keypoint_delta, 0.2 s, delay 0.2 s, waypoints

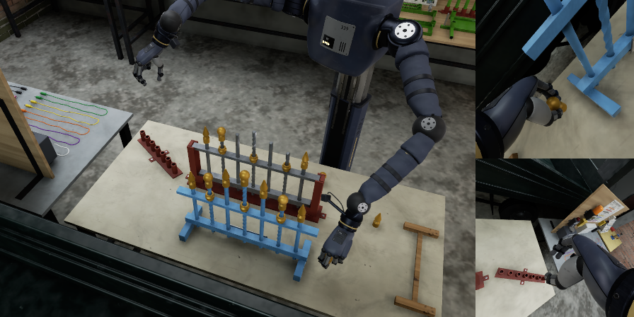R -324 828 1226, 0 100 0, -93 0 -38, 40, tips 15 19 124, 24 74 125, 6 74 125, -10 41 66, -22 40 59. L 281 1176 691, -4 100 -5, 61 6 79, 14, tips 15 -32 124, 24 -61 125, 7 -61 126, -10 -41 57, -21 -40 52. Base. Camera 1252, -1 71 70, 100 1 0

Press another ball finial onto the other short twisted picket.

R501500501494500498503499500t500500500i500500500m500500500r500500500l500500500 L521418548492498490509500512t501486496i499505498m499507497r500500499l500499499 B500500499
